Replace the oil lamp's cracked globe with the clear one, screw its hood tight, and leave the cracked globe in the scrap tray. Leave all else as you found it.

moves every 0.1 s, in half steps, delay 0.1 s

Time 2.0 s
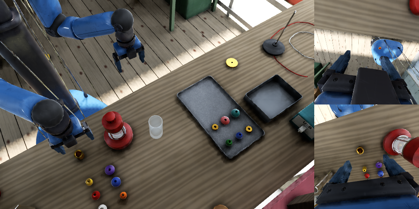C560 R424682316500600500587500550094e352629350 L466682403500600500413500450094e394649428

hold
R489496504498500498500
R474492512497500491500
R452486523494500485500
R431478532491500480500
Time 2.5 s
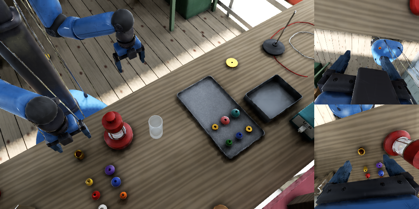C560 R421681317505600498587497550094e348632352 L466683403500600500413500450094e394649428

R424474535489500480500
R430476534491500480500
R446482526492500485500
R463488517495500491500
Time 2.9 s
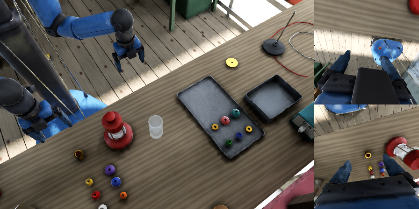C560 R405675325520598491586487550094e327644362 L466682403500600500413500450094e394649428

R480494509499500496500
R493500503500500498500
R500500500
hold
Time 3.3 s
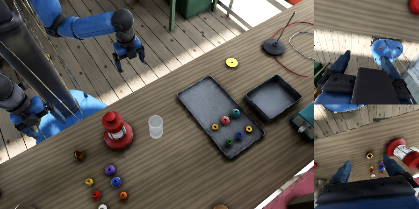C560 R401674327523597489585485551094e320646365 L466682403500600500413500450094e394649428

hold
B500501499
B499506498
B498512496
B497518494
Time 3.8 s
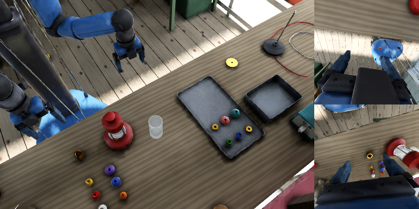C560 R401674327523597489585485550094e321646366 L466682403500600500413500451094e395649428

B496524492
B495530490
B494535488
B493539486
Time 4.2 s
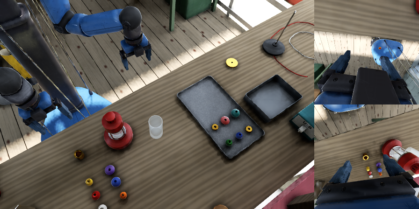C560 R408674332523597489586485548094e328646373 L474682406500600500412500453094e403649434

B493542485
B493545484
B493548484
B492549483
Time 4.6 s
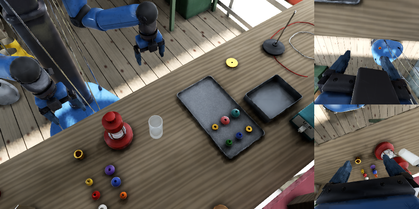C560 R418674341523597488588485544094e341646385 L488682412500600500410500457094e419649442

B492549483
B492549483
B493549483
B493547484
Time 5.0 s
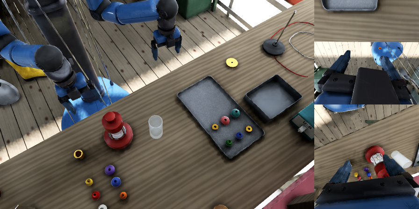C560 R432674351522597486591485539094e356646399 L506682418500600500408500462094e438649452

B493543485
B493539486
B494536487
B495532489
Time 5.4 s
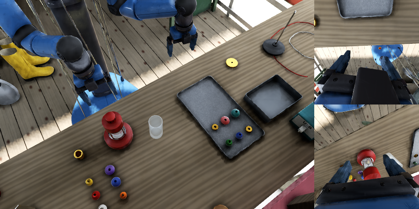C560 R445674359521597485593485535094e371646410 L521683422500600500406500466094e455649459

B496526491
B497520493
B498514495
B498508497
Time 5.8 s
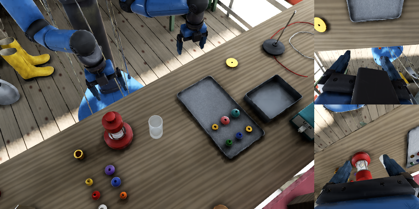C560 R452674363520597485594485532094e380646417 L531683425500600500405500469094e465649464

hold
hold
hold
hold
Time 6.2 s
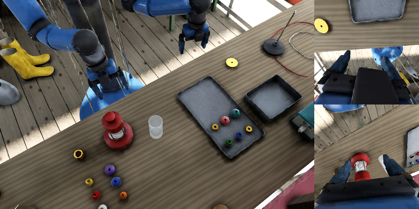C560 R453674364520597485594485532094e382646418 L532682425500600500405500469094e467649464

L502500500
hold
hold
hold
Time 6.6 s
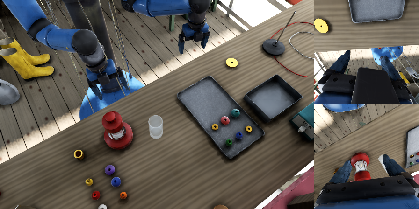C560 R453674364520597485594485532094e382646418 L532682425500600500405500469094e467649464

hold
R499486490505522497500
R501472480509548493500
R502458472513568492500
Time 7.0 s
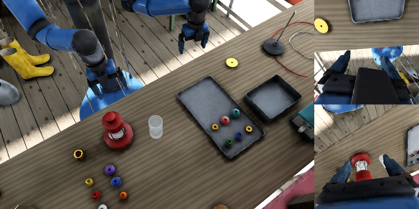C560 R453673363520597485595484525094e383646418 L532682425500600500405500469094e467649464

R503452466518582490500
R501454464518588489500
R501460464516588488500
R501468464516588488500
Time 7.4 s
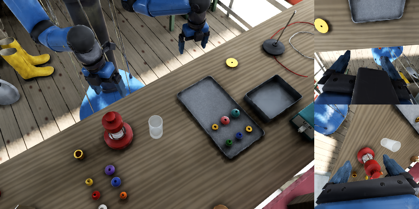C560 R454664356519597485591477465094e389643411 L532682425500600500405500469094e467649464

R499474464516590488500
R501482464516590488500
R501488464516590488500
R501496464516588488500
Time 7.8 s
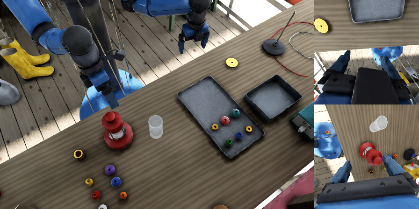C560 R454658348517597485544479413094e393640404 L532682425500600500405500469094e467649464

R501504464514588488500
R501510466512586490500
R500510470512580490500
R499508478509560491500
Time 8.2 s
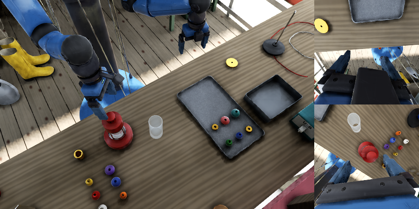C560 R454658339515598485478488403094e396637399 L532682425500600500405500469094e467649464

R500506486507538495500
R501502492502520498500
hold
hold
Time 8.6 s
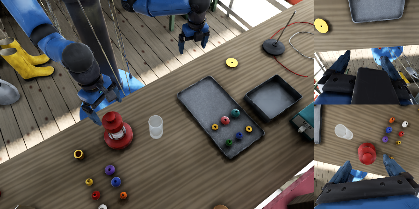C560 R454660336514598485447495416094e397636397 L532682425500600500405500469094e467649464

hold
hold
R498520500507500505500
R498540498514504512500
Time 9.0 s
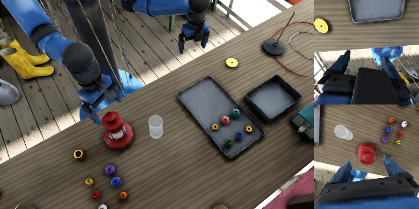C560 R454660336513598486447495416094e397636397 L532682425500600500405500469094e467649464

R499554496518506515500
R499560496518504517494
R498558498512502512500
R500548500505502505500
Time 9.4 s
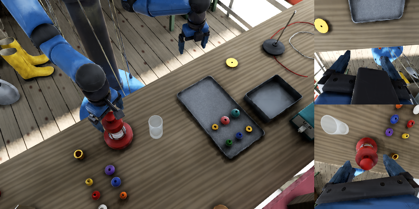C560 R454673335501600499444500417094e400633393 L532682425500600500405500469094e467649464

R498538502502502502504
R498528502
R500514500
hold
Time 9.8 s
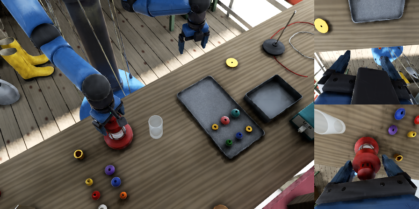C560 R454681335500600501443500418088e400632393 L532682425500600500405500469094e467649464

R500500500
R500500500500500500474
hold
hold
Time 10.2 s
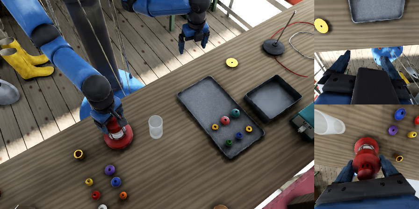C560 R454681335500600500443500418071e400633393 L532682425500600500405500469094e467649464

hold
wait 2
R500502500500490500500
R500504500500474500500
R500504500500440498500
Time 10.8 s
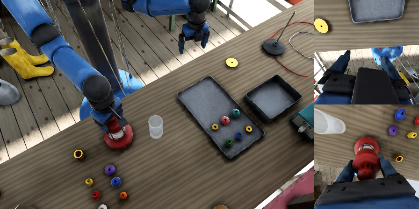C560 R454681335500600500446500416070e400632393 L532682425500600500405500469094e467649464

R500504500500408498500
R500502502500394500500
R500502502500392500500
R500502502500392500500
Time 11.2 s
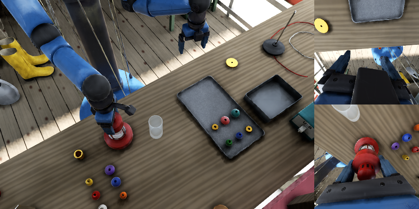C560 R454681335500600500503500400070e400633393 L532682425500600500405500469094e467649464

R500502502500394500500
R500502502500394500500
R500502502500392500500
R500502502502392500500
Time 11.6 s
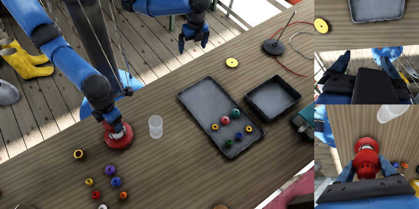C560 R454681335500600500575500434070e400633393 L532682425500600500405500469094e467649464

R500502502502394500500
R500502502500394500500
R500502502500392500500
R498502502502392500500
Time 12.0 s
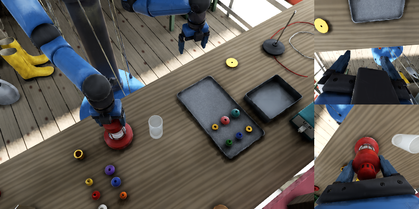C560 R454681335500600500599500510070e400633393 L532682425500600500405500469094e467649464

R498502502502394500500
R498502502500394500500
R498502502500394500500
R498502502502394500500
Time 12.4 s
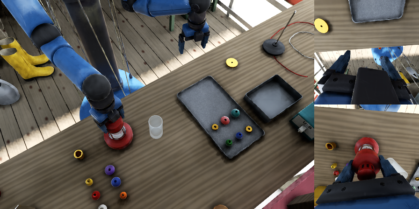C560 R454681335500600500560500580070e400633393 L532682425500600500405500469094e467649464

R498502502502394500500
R498502502502394500500
R498502502502394500500
R498502502502394500500
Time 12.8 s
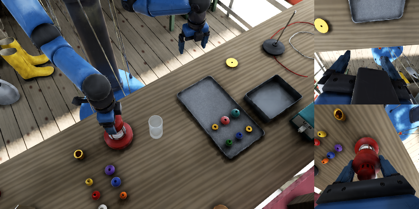C560 R454681335500600500482500598070e400633393 L532682425500600500405500469094e467649464

R498502502502394500500
R498502502502394500500
R498502502502394500500
R498502502502394500500
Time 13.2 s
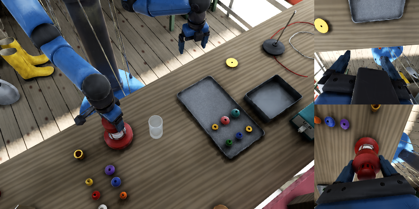C560 R454680335500600500416500554070e400633393 L532682425500600500405500469094e467649464

R498502502500394500500
R498502500500394500500
R498502500500402500514
R498502500500440500513
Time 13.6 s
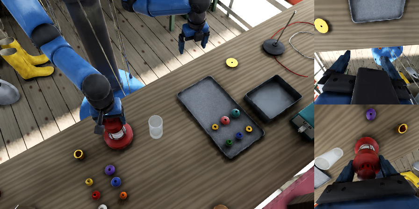C560 R454680335500600500403500475070e400633393 L532682425500600500405500469094e467649464

R498502500500480500500
hold
R500498500500508500500
R502498502500546500500
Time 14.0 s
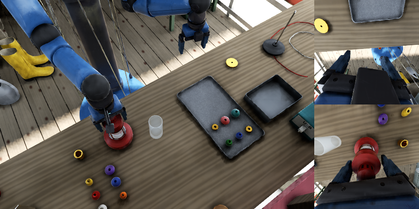C560 R454681335500600500413500450083e400633393 L532682425500600500405500469094e467649464

R502498502500588500500
R500500500500604500500
R500500500500606500500
R500500500500608500500
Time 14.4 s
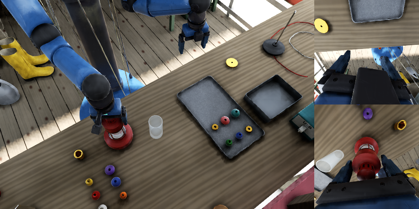C560 R454681335500600500400500504083e400633393 L532682425500600500405500469094e467649464

R500498500500608500500
R500498500500606500500
R500500500502606500500
R500500500502608500500
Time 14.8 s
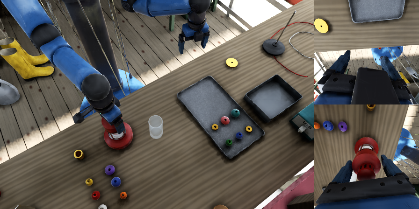C560 R454680335500600500435500576083e400633393 L532682425500600500405500469094e467649464

R498498500500608502500
R498498500500606502500
R500500500500608500500
R500500500500608500500
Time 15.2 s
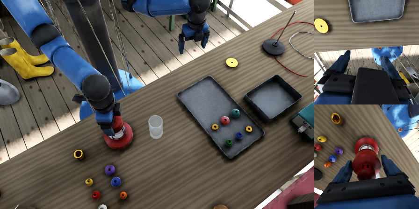C560 R454680335500600500513500599083e400633393 L532682425500600500405500469094e467649464

R500500502500606500500
R500498502500606500500
R500498500500608500500
R500500500500608500500
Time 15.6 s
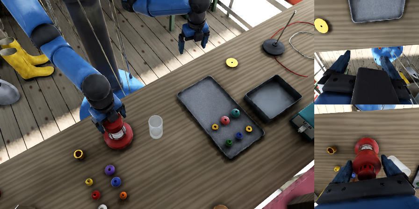C560 R454680335500600500582500558083e400633393 L532682425500600500405500469094e467649464

R500500500500608500500
R500500500500606500500
R500498500500606500500
R500498500500608500500
